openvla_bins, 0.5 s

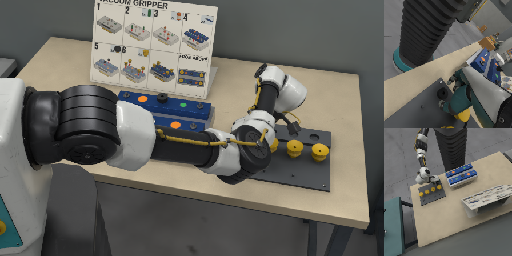R 147 77 1228, 0 73 68, -99 12 -12, 30, tips 15 16 124, 15 78 126, 6 44 74, -10 40 66, -22 39 59. Base. Camera 938, -1 -73 -68

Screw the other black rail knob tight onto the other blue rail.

128 137 138 128 128 128 41 128 132 128 128 120 128 128 128 128 128 128 128 128 128 128 128 128 128
